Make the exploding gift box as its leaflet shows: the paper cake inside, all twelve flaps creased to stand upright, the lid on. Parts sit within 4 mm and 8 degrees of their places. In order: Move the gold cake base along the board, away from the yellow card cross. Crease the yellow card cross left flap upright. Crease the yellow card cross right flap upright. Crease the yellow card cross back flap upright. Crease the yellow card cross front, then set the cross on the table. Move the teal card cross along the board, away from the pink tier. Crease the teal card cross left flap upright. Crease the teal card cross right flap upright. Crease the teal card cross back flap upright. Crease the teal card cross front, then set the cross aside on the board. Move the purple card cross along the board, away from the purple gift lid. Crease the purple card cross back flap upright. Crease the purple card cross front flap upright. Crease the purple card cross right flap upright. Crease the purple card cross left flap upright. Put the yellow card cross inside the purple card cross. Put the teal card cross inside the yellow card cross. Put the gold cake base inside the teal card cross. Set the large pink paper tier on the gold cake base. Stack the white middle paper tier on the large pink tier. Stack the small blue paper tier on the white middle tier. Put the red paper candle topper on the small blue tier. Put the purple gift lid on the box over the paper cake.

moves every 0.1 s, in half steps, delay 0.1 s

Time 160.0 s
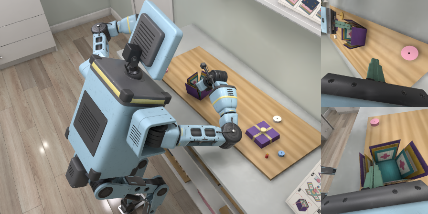C544 R523797587452570553573498568001e551781484 L492782642542577453450563559000e393746660

L473548505542576499500
R504498502 L473548507542580499523
R504478495 L472546509544582500500e529494500
R507458490 L472548509544582500515e524492500
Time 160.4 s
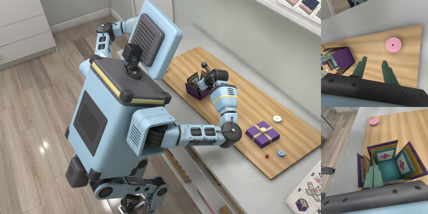C544 R524797588452570553573499568002e551781485 L487792644518590461495540591042e400747660

R511450481496502498500 L473546512544582500500e520496500
R518458471493508497500 L475544513542582499514e511502500
R531474446482516492500 L478542514542580499500e504502500
R542494418470524489504 L482538511538570499500e500504500
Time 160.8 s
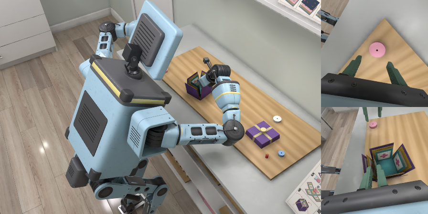C544 R527787583456573552576500565014e553775483 L481802646502599486553511584070e403746661

R551502402466530487500 L489522506522544499500
R553502397465534486500 L495508502509516500500
R553502397463534485500 L500500500
R553502397461532484504
